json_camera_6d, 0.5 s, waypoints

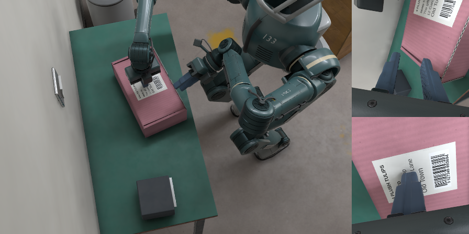R -109 -119 1724, 2 39 92, 90 -41 15, 0. L 15 -104 1647, -76 54 36, 49 12 86, 30. Base. Camera 1648, -2 -39 -92
{"right": {"position": [-0.109, -0.119, 1.724], "rotation": [-0.433, -0.827, 0.358, 0.901, -0.405, 0.154], "gripper": 0.000}, "left": {"position": [0.015, -0.104, 1.647], "rotation": [-0.418, -0.835, 0.357, 0.495, 0.120, 0.861], "gripper": 0.030}, "base": [0.000, 0.000, 0.000]}

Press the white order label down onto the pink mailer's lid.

{"right": {"position": [-0.099, -0.118, 1.739], "rotation": [-0.432, -0.828, 0.358, 0.901, -0.406, 0.150], "gripper": 0.000}, "left": {"position": [0.021, -0.090, 1.629], "rotation": [-0.425, -0.830, 0.361, 0.493, 0.122, 0.862], "gripper": 0.030}, "base": [0.000, 0.000, 0.000]}
